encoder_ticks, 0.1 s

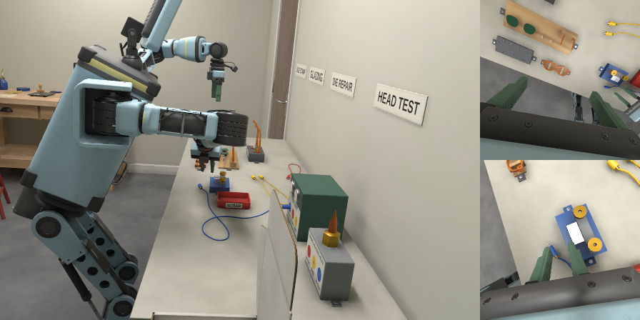R joints 113 16 -103 116 -117 54 -141, 394 83 889, 17 47 -87, 94 -34 0, 28. L joints -7 124 42 97 119 -92 28, 467 397 1133, 0 0 -100, 0 -100 0, 110. Torso joints 422. Base. Camera 144 -1391 1367, 24 93 -28, 97 -23 8
3331,2227,871,3365,718,2659,445,28,1974,3457,2529,3148,3400,1002,2366,110,422,0,0,2048

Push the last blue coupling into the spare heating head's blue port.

3331,2223,848,3334,805,2591,242,28,1974,3457,2529,3147,3400,1002,2366,110,422,0,0,2048
